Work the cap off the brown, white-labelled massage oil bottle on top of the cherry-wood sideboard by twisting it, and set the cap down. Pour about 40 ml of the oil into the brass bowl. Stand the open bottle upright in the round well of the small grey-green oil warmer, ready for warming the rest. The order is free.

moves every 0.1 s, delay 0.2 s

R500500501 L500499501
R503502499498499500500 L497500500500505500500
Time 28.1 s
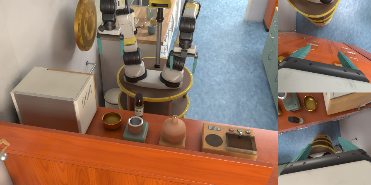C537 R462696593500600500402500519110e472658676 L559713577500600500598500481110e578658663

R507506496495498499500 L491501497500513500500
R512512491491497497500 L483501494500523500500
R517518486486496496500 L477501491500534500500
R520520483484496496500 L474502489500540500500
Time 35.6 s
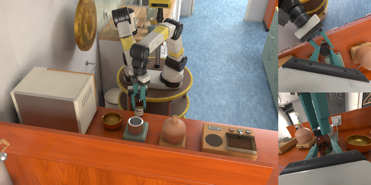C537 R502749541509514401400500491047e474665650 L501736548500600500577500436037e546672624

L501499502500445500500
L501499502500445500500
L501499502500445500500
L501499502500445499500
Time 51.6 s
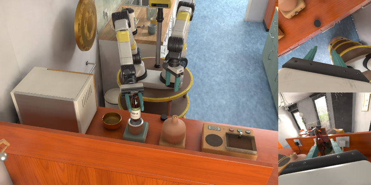C537 R498717500518515403402500482047e474668645 L547737571500600500441500581060e568658656

R500520502
R500526501
R500527501
R500524502
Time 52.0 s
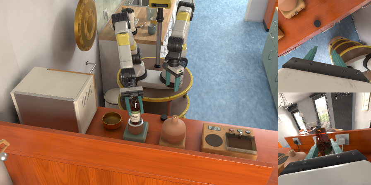C537 R498724500518514403402500482047e474669643 L546737571500600500441500581060e568658656

R501518502
R501511501
R500507501
R500505501
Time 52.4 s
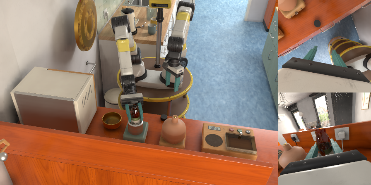C537 R498733500518514403402500482047e474672638 L546737571500600500441500581060e568658657

hold
hold
R500500502500499500533
hold
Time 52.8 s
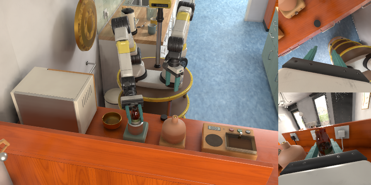C537 R498735500518514403402500482047e474673636 L546737571500600500441500581060e568658657

hold
R500500501
hold
hold
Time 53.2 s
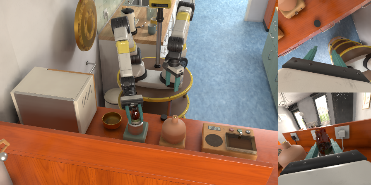C537 R498735500519514403402500481055e474673636 L547737571500600500441500581060e568658656

R500498503
R499496510
R497492519
R494486530
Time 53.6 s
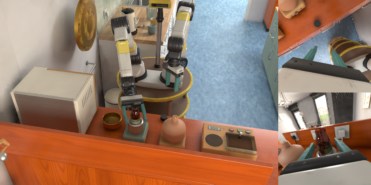C537 R498735501519514403402500481080e474673636 L546737571500600500441500581060e568658656

R492483539
R493484540
R494486535
R495489526 L500500501
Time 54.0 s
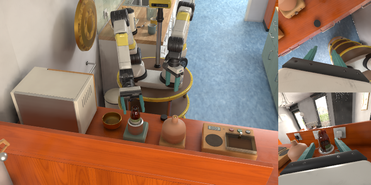C537 R495730514518514403402500481080e472667648 L546737571500600500441500581060e568658656

R497493517
R499497508
hold
R500499502
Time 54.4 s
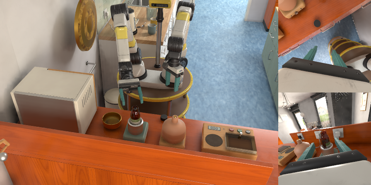C537 R494726524518514403402500481080e472662659 L546737571500600500441500581060e568658656

hold
hold
hold
hold
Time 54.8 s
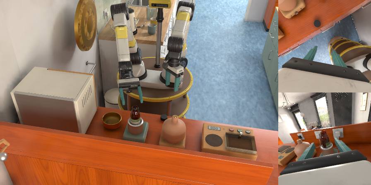C537 R493726524519514403402500481080e472662660 L546737571500600500441500581060e568658656

hold
hold
hold
hold
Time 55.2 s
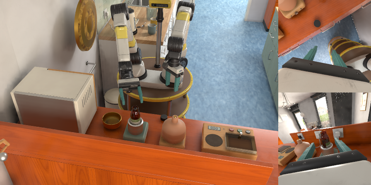C537 R493726524518514403402500481080e472662660 L546737571500600500441500581060e568658656

hold
hold
R500499501
hold
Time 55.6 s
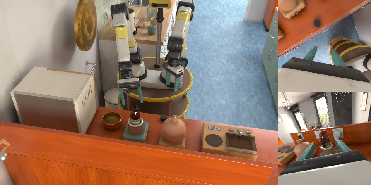C537 R493726524519514403402500481080e472662660 L546737571500600500441500581060e568658656

hold
hold
